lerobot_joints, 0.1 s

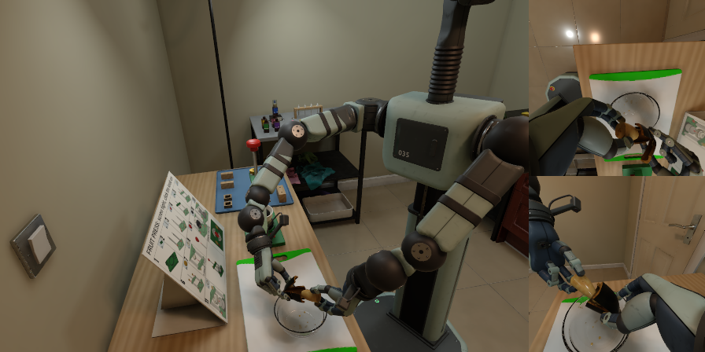R joints 93 13 36 53 -21 -36 -13, 610 -4 949, -39 59 -70, 86 51 -4, 11, tips 13 23 105, 12 55 106, 6 38 53, -8 36 48. L joints 116 13 15 82 -18 -31 119, 582 65 972, 30 -90 -32, 26 -25 93, 22, tips 13 -22 104, 20 -57 106, 5 -57 105, -8 -34 53. Torso joints 794. Base. Camera 931 418 1529, -49 -75 -45, -81 58 -7
{"right_j1.pos": 92.5, "right_j2.pos": 13.1, "right_j3.pos": 36.3, "right_j4.pos": 52.6, "right_j5.pos": -21.1, "right_j6.pos": -35.5, "right_j7.pos": -13.4, "right_grip.pos": 14, "right_thumb_x.pos": 12.6, "right_thumb_y.pos": 22.9, "right_thumb_z.pos": 104.5, "right_index_x.pos": 12.4, "right_index_y.pos": 55.1, "right_index_z.pos": 106.1, "right_middle_x.pos": 5.7, "right_middle_y.pos": 38.1, "right_middle_z.pos": 53.5, "right_ring_x.pos": -8.2, "right_ring_y.pos": 36.1, "right_ring_z.pos": 47.7, "left_j1.pos": 115.6, "left_j2.pos": 13.2, "left_j3.pos": 15.3, "left_j4.pos": 82.2, "left_j5.pos": -18.3, "left_j6.pos": -30.9, "left_j7.pos": 118.8, "left_grip.pos": 27, "left_thumb_x.pos": 12.6, "left_thumb_y.pos": -22.3, "left_thumb_z.pos": 104.0, "left_index_x.pos": 19.9, "left_index_y.pos": -56.6, "left_index_z.pos": 105.6, "left_middle_x.pos": 5.0, "left_middle_y.pos": -57.0, "left_middle_z.pos": 104.8, "left_ring_x.pos": -8.4, "left_ring_y.pos": -33.8, "left_ring_z.pos": 53.0, "t1.pos": 794.4, "forward.pos": 0.0, "left.pos": 0.0, "turn_left.pos": 0.0}

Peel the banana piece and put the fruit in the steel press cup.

{"right_j1.pos": 91.7, "right_j2.pos": 13.2, "right_j3.pos": 36.5, "right_j4.pos": 51.0, "right_j5.pos": -21.4, "right_j6.pos": -36.6, "right_j7.pos": -13.5, "right_grip.pos": 0, "right_thumb_x.pos": 12.8, "right_thumb_y.pos": 31.8, "right_thumb_z.pos": 102.5, "right_index_x.pos": 13.9, "right_index_y.pos": 45.4, "right_index_z.pos": 103.6, "right_middle_x.pos": 5.7, "right_middle_y.pos": 37.3, "right_middle_z.pos": 53.2, "right_ring_x.pos": -8.2, "right_ring_y.pos": 36.0, "right_ring_z.pos": 47.7, "left_j1.pos": 116.0, "left_j2.pos": 13.5, "left_j3.pos": 15.1, "left_j4.pos": 82.6, "left_j5.pos": -18.3, "left_j6.pos": -31.0, "left_j7.pos": 118.7, "left_grip.pos": 24, "left_thumb_x.pos": 12.6, "left_thumb_y.pos": -24.0, "left_thumb_z.pos": 103.7, "left_index_x.pos": 19.8, "left_index_y.pos": -55.5, "left_index_z.pos": 105.4, "left_middle_x.pos": 5.0, "left_middle_y.pos": -56.8, "left_middle_z.pos": 105.3, "left_ring_x.pos": -8.4, "left_ring_y.pos": -33.8, "left_ring_z.pos": 53.8, "t1.pos": 794.4, "forward.pos": 0.0, "left.pos": -0.2, "turn_left.pos": 0.0}
